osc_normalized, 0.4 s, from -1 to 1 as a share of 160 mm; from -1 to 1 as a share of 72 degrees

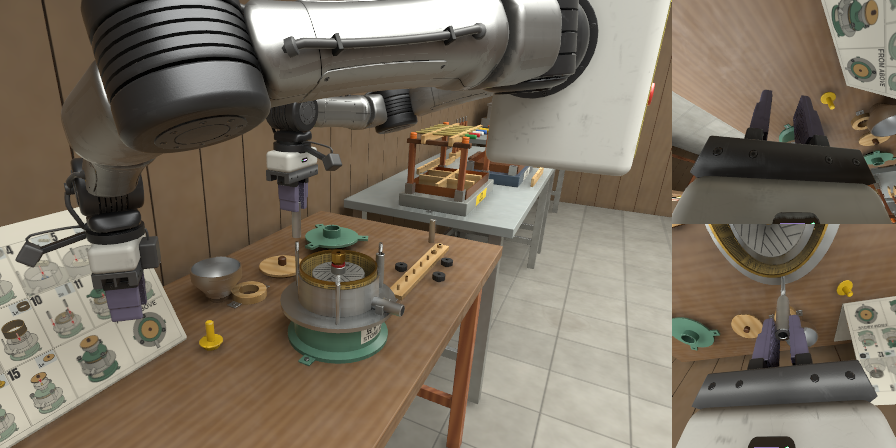R 437 143 255, 0 0 -100, -3 100 0, 16. L 465 484 189, 0 0 -100, 73 -69 0, 30. Base. Camera -71 789 505, 50 -79 -34, -84 -54 1

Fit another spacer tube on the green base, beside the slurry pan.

[-0.005, -0.004, -0.053, 0.003, -0.006, -0.007, 1.00, 0.000, 0.000, 0.000, 0.000, 0.000, 0.000, 0.37, 0.000, 0.000, 0.000]
